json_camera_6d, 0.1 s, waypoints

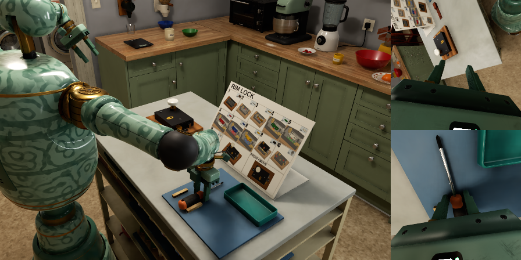R 21 222 1134, -5 88 48, 65 40 -65, 36. L -439 -310 1377, 56 75 34, -81 42 40, 50. Base. Camera 797, 0 -86 -52
{"right": {"position": [0.021, 0.222, 1.134], "rotation": [0.758, -0.277, 0.590, 0.650, 0.395, -0.649], "gripper": 0.036}, "left": {"position": [-0.439, -0.310, 1.377], "rotation": [-0.157, 0.501, -0.851, -0.812, 0.424, 0.400], "gripper": 0.050}, "base": [0.000, 0.000, 0.000]}

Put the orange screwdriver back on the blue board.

{"right": {"position": [0.021, 0.222, 1.134], "rotation": [0.757, -0.277, 0.592, 0.651, 0.396, -0.648], "gripper": 0.035}, "left": {"position": [-0.439, -0.310, 1.377], "rotation": [-0.157, 0.501, -0.851, -0.812, 0.424, 0.400], "gripper": 0.050}, "base": [0.000, 0.000, 0.001]}
